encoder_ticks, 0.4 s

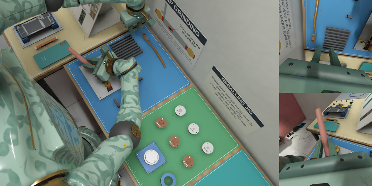R joints 47 -13 -76 45 -90 72 65, 304 230 75, -51 74 -44, 82 57 1, 19. L joints 58 29 -57 68 92 -110 -28, 547 250 102, -1 0 -100, -100 5 1, 27. Torso joints 405. Base. Camera 189 -283 990, 23 29 -93, 84 -55 3
2586,1905,1178,2559,1019,2863,2785,19,2708,2378,1402,2821,3091,802,1728,27,405,0,0,2048

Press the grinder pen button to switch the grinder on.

2585,1908,1178,2564,1019,2862,2785,0,2708,2378,1402,2821,3091,802,1728,27,405,0,0,2048
